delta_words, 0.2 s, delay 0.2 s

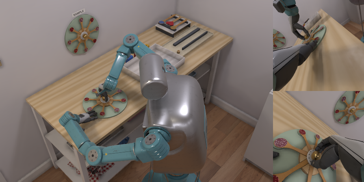R -226 1280 1308, 0 100 0, -44 0 90, 36, tips 14 21 124, 24 71 125, 6 72 126. L -320 1332 1111, 2 100 8, -43 8 -90, 30, tips 56 -104 74, 27 -143 96, 4 -153 102. Base. Camera 2120, -1 68 73, 100 2 0

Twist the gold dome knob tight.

R down 1 ccw 51 tipright 1 open 5t501498500i500503500m500503500 L left 1 down 8 near 3 tipnear 3 tipleft 1 close 15t500501500i500500499m501513512
